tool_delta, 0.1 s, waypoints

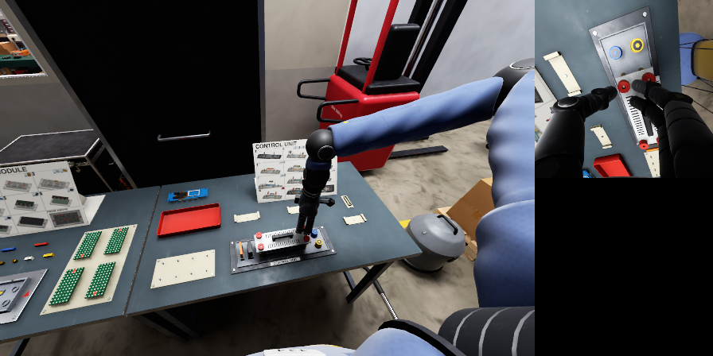R 138 662 442, -3 100 0, -17 0 -98, 22, tips 0 -23 177, 15 22 178, -15 21 178. Base. Head -12 43. Camera 782, 0 68 73, 100 0 0

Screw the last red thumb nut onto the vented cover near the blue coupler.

R499500500500500496501t500500500i500500500m500500500 B500500500 E499500
